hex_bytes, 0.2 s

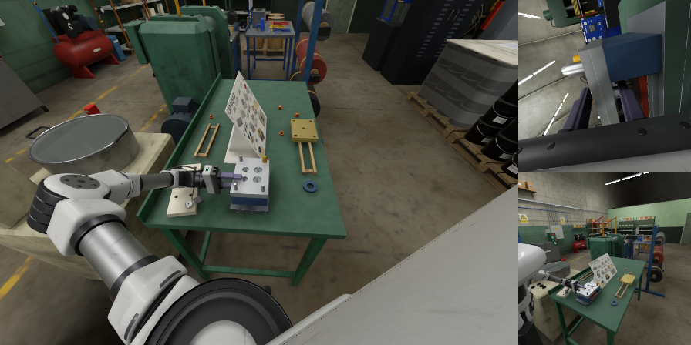R -74 518 440, 100 1 -6, -1 100 0, 38. Base. Head -26 47. Camera 605, 0 73 68, 100 0 0

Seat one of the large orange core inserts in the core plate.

801805719800800800A79800800800800800
